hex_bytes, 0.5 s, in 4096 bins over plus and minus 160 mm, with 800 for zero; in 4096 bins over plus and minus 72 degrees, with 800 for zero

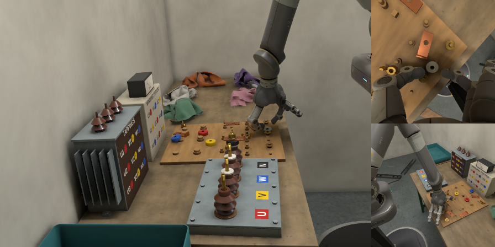R 252 536 1323, 1 97 24, 88 -12 46, 35, tips 0 -31 158, 30 123 159, 0 28 160, -30 125 157. Camera 573, -4 35 94, 99 10 0

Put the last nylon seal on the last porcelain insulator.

8047FE8C0800800800D548008417FF8008008008007BA801800800800
